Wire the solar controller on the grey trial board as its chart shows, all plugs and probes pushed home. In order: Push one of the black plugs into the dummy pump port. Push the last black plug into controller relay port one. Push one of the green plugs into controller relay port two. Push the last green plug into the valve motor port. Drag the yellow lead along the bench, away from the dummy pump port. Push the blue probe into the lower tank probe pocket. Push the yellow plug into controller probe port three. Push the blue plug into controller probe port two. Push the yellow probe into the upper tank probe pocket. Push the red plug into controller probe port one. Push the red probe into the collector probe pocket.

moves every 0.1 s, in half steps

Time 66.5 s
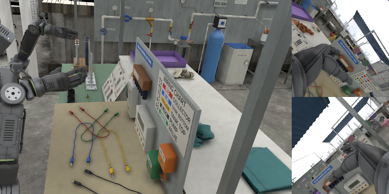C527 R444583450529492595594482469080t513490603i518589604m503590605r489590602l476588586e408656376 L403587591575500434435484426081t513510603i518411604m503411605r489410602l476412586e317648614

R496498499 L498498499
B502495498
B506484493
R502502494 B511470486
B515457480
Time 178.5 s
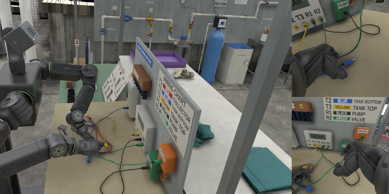C527 R463672456513575565598479504015t514520591i514559591m506536562r492534555l482533550e371652387 L450715490494589454401488490015t514480591i514441591m506464562r492466555l482467550e433642577

L502534478e499538480
L499526492e495542495
L498516500e493538503
L498508502
hold
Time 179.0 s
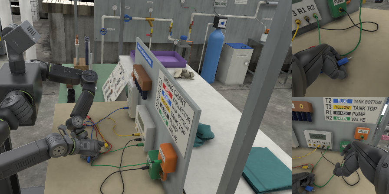C527 R463672456513575565598479504015t514520591i514559591m506536562r492534555l482533550e371652387 L450720487494589454401489491015t514480591i514441591m506464562r492466555l482467550e433649575

Li500500501
hold
hold
Lt500495500i500504501
hold
L496502499500500502500i500505500
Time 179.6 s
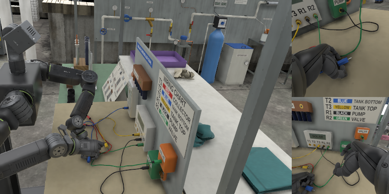C527 R463672456513574565598479504015t514520591i514559591m506536562r492534555l482533550e371652387 L450719487495589454401490491011t514477591i514443592m506464562r492466555l482467550e433649575

Li500505500
Lt500499500i500505500
L496502501t500499500i500505500
Lt500498500i500505500
Lt500497500i500505500
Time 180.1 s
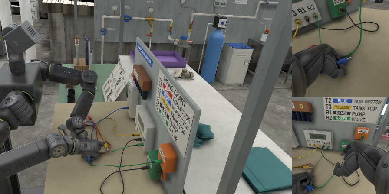C527 R463672456513574565598479504015t514520591i514559591m506536562r492534555l482533550e371652387 L450720487495589454401489491006t514474591i515448592m506464562r492466555l482467550e433649575

Lt500499499i500503499
Lt501491495i502509495m500500498r500500499l500500499
Lt502485491i503515491m500500497r500500498l500500498
Lt502483490i503516490
L496494501i502515492m500500497r500500498l501500498
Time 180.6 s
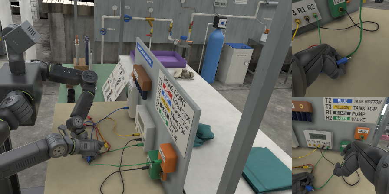C527 R463672456513574565598479504015t514520591i514559591m506536562r492534555l482533550e371652387 L450720487494589454401489491003t514472590i516451590m506464560r492466553l482467548e433649575

L496482499i502515492m500500497r500500498l501500498
L499468504498496502500r500500498
L504452511495488503500t502488494i501512494m500500497r500500498l500500498
L510450522492474509500t501492497i500508497r500500498l500500498
L514458535487458514500m500500497r500500498
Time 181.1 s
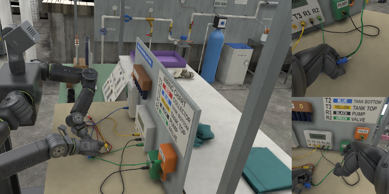C527 R463672456513574565598479504015t514520591i514559591m506536562r492534555l482533550e371652387 L451713489495588452402487486002t514472590i515451591m506464556r492466550l482467546e433646577

L521470544485446520500r500500498l500499498
L522476550482438523500m500499498r499499498
L526478551482436523500
L528480553480436523500m500499499l500499499e493492529
L530480552480436521500t502489495i502510495r500499499e496480526
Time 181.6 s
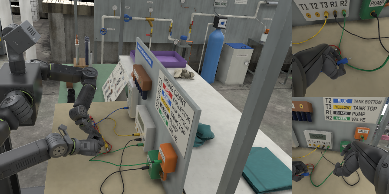C527 R463672456513574565598479504015t514520591i514559591m506536562r492534555l482533550e371652387 L456708498504581441419469451003t514473591i515451592m506463553r491465548l482466543e431647584

L535480555480436521500t502488494i502511494e498462522
L541478556480434521500t503486493i503513493r500499499e496466522
L547478557479434519500t502488494i502511494e494472525
L553478558479434519500t503486493i503512493e494468521
L559480559479436517500t502484491i503514491e492478525
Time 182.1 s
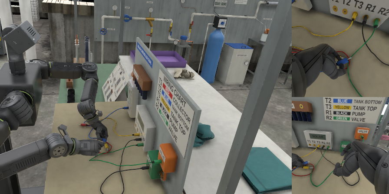C527 R463672456513574565598479504015t514520591i514559591m506536562r492534555l482533550e371652387 L466704509522573436454450427003t514473591i515452591m506463553r491464547l482465543e430641590

L563480559477436516500t503483490i504515490e495476517
L567480560477436516500t503482490i504516490e495474515
L571478561477434516500e496480513
L573476561477434516500
L574482557479440515500
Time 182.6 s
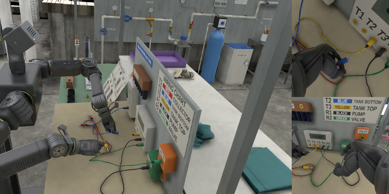C527 R463672456513574565598479504015t514520591i514559591m506536562r492534555l482533550e371652387 L481700521543567439496434425003t514472590i515452591m506463553r491464547l482465543e429636593

L573492551482450511500
L566504540489466506500
L556514528493480503500
L542518517
L529514511
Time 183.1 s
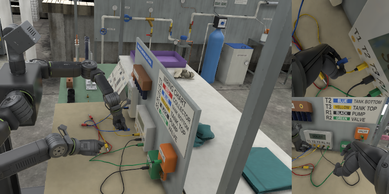C527 R463672456513574565598479504015t514520591i514559591m506536562r492534555l482533550e371652387 L494700529553565445518429432003t514472590i515452591m506463553r491464547l482465543e429639592

L517510507t502486493i503512493l500499500
Lt501491496i501508496
hold
hold
hold
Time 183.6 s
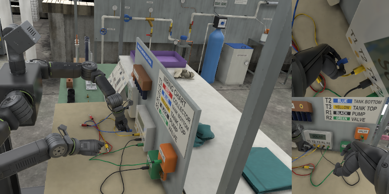C527 R463672456513574565598479504015t514520591i514559591m506536562r492534555l482533550e371652387 L497702529553565445518428432003t514473591i515451592m506463553r491464547l482464543e429641591

L504498503497498504500
L509498506497496506500
L513496508497496508500
L513496508497496508500
L513498508
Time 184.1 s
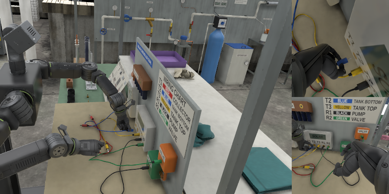C527 R463672456513574565598479504015t514520591i514559591m506536562r492534555l482533550e371652387 L499702530552566445522428434003t514473591i515451592m506463553r491464547l482464543e430641590

L511498506
L513498504
L513498504
L510498504
hold
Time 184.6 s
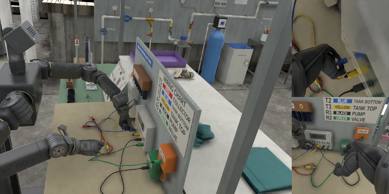C527 R463672456513574565598479504015t514520591i514559591m506536562r492534555l482533550e371652387 L502702531551566445523428435003t514473591i515451592m506463553r491464547l482464543e430641588

hold
hold
L504500503t502490495i502509495
L506500503t502487494i502511494
L508498503t503485492i503513492
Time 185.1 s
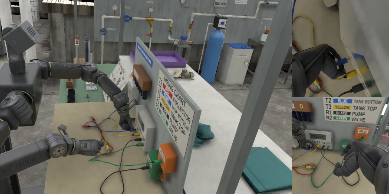C527 R463672456513574565598479504015t514520591i514559591m506536562r492534555l482533550e371652387 L502702531551566445523428435003t513473590i515451592m506463553r491464547l482464543e430642588

L510498504t503482490i503516490
L510498504t504481488i504517488
L510498504t504479486i504519486
L510496504t505477485i505521484
L511496504
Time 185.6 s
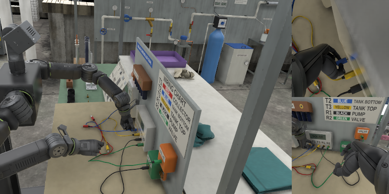C527 R463672456513574565598479504015t514520591i514559591m506536562r492534555l482533550e371652387 L504702531551566445523428435002t513471590i515451592m506463553r491464547l482464543e431642587

L513496504
L515496505
L515496507
L517496507t506479487
L517496507
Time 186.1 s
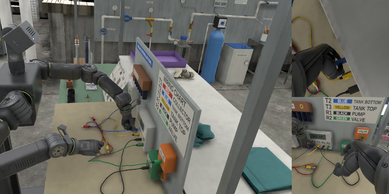C527 R463672456513574565598479504015t514520591i514559591m506536562r492534555l482533550e371652387 L505701532551566445523428435001t511470589i515451592m506463553r491464547l482464543e431642585

L515496507
hold
hold
hold
L503496505t506484491i504518488
L495496503t502494498i501507497
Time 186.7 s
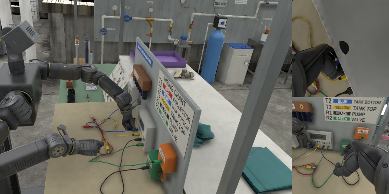C527 R462672456513574565598479504015t514520591i514559591m506536562r492534555l482533550e371652387 L506701532551566445523428435001t510470589i515450592m506463553r491464547l482464543e431642585

L494496501t500501500i500500501
L491494503t500501500i500499500
L482486509t500502499i500499499
L461476514t500502500i500499499
L420464515t500506501i499495499m500500501r500501501l500501501
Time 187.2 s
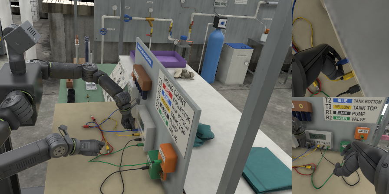C527 R463672456513574566598480504015t514520591i514559591m506536562r492534555l482533550e371652387 L504700533551566445523428435005t510473589i515448592m506463553r491464547l482464543e430641588

Re504500501 L383458511502504498500t502507502i499492499m500501505r500502503l500500502e469448576
L373472497511516494500t503506501i499494499m500500505r500501505l500501503e474438556
L386492481520530487500t504503500m500500505l501502505e485446528
L420514468530544481500m500500505r500500502l500501503e501466494
L452526461534552477500r500500502
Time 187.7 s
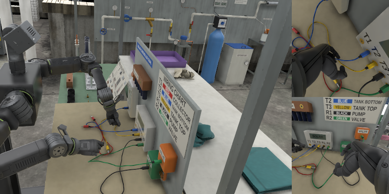C527 R463672456513574566598479504015t514520591i514559591m506536562r492534555l482533550e371653387 L483696531549568445509433426015t513480590i514441591m506463559r492466552l482467548e426631598

L472532461537556476500m500500503l500500501
L480534462539558474500r500500502
L482532464539558474500r500500502
L481528468537558474500l500500501e514508466
L480526472537558474500
